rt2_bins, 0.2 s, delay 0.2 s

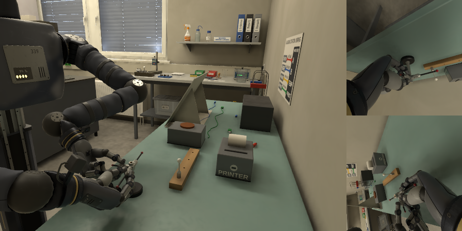R 532 -45 929, -15 99 0, 70 11 -71, 4, tips 14 36 124, 23 54 125, 6 56 124, -10 43 56, -22 42 51. L 492 -20 929, 97 25 1, -8 25 97, 9, tips 14 -35 124, 24 -58 126, 6 -60 124, -10 -41 57, -22 -41 52. Camera 853 -439 1244, -41 86 -29, 90 44 2

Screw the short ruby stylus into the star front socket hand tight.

0 128 128 128 128 128 128 255 128 128 128 128 128 128 128 128 128 128 128 128 128 128 128 129 128 127 48 108 131 234 128 128 128 128 128 128 128 128 128 128 128 128 128 128 128
